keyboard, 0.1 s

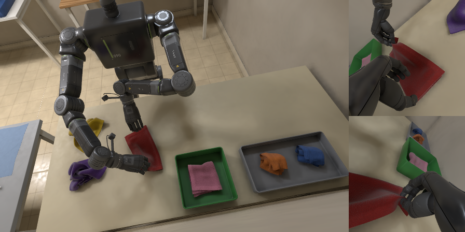R -237 829 208, 13 99 0, 99 -13 0, 0, tips 18 44 122, 24 58 126, 5 57 125, -12 52 122, -28 54 109. L -303 822 423, 2 100 -5, -23 5 97, 45, tips 15 -17 124, 21 -77 126, 4 -77 125, -12 -78 122, -28 -80 109. Base. Camera 910, -9 87 49, 99 10 0

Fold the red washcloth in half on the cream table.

R> a3 f3 s1
